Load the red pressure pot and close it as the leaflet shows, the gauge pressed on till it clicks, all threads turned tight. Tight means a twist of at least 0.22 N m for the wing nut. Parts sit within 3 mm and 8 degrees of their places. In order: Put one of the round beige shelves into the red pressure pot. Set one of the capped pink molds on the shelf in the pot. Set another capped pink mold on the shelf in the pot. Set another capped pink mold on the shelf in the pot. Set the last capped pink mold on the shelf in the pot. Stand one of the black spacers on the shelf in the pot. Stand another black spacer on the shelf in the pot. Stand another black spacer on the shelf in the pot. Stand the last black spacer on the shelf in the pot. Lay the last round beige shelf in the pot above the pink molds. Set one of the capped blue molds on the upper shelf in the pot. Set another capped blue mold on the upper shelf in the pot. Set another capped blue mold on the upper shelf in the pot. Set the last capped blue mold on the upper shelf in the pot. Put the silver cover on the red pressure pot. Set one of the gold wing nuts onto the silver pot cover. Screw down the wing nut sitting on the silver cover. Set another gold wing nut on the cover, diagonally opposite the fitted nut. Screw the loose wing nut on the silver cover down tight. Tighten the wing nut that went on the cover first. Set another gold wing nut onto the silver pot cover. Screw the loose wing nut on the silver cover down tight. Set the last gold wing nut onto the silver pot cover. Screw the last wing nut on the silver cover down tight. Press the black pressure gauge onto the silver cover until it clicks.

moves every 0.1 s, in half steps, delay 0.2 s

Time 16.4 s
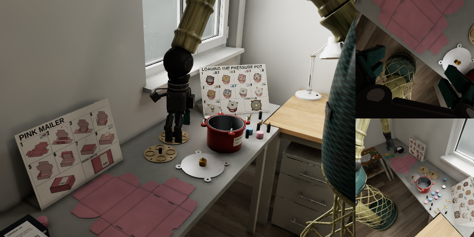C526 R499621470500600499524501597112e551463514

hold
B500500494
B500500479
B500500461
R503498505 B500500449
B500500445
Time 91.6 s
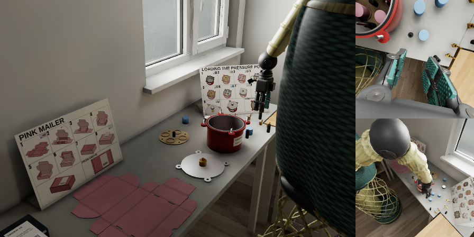C526 R606658609499600500563501577044e655493585

R570534544e567546509
R551564533500500500500e522556520
R524588519e480566531
R505594507e461566532
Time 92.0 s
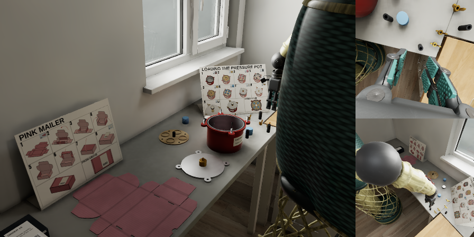C526 R624663620499600500563501577044e675500586

R499574499e462550525
R498546496e470532516
R497522497e482516508
hold
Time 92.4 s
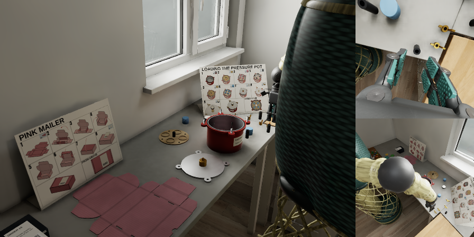C526 R626681622499600499563501577044e671514592

hold
hold
hold
hold
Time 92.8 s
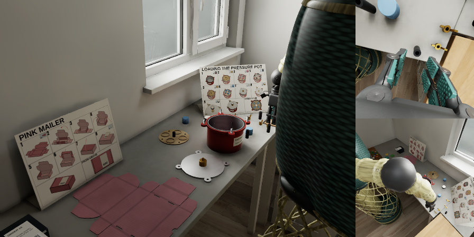C526 R626683622499600500563501577044e669516593

hold
R497498497
hold
hold
hold
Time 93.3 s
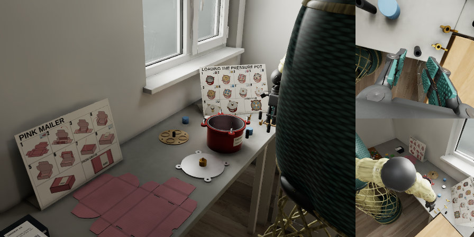C526 R625683622499600500563501577044e668516593

R500516500500500500486
R501532501
R501538501
R500532503
R500518500
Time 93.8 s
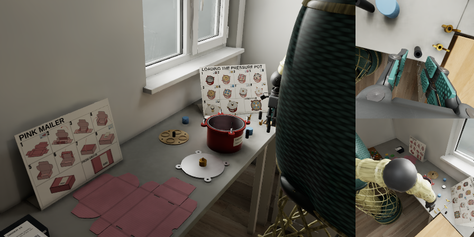C526 R626686622499600500563501577031e667518594

hold
R499498499
hold
R499500499500500500482
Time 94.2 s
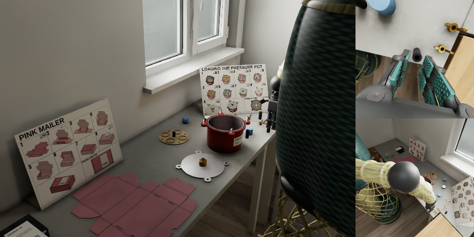C526 R626691622499600500563501577030e665522595

hold
R499498499
hold
hold
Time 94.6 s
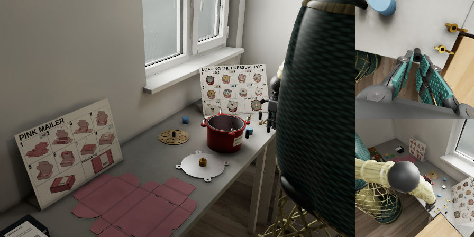C526 R626691622499600500563501577017e665522595

R500498500500500500493
R500498500500500500504
hold
hold
hold
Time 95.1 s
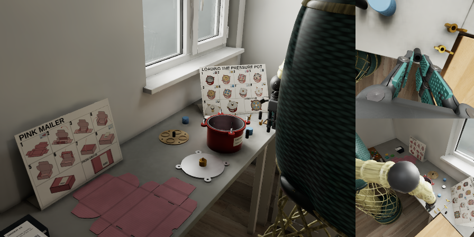C526 R626691622499600500563501577017e665522595

hold
R499484499
R499464499e515476492
R499434499e529452483
R498410496e537436474
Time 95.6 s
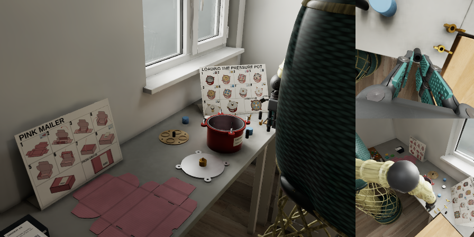C526 R626689622499600500563501577017e665521595

R484402491e528430472
R464410486e506438476
R434434481e470450486
R412458472e440466495
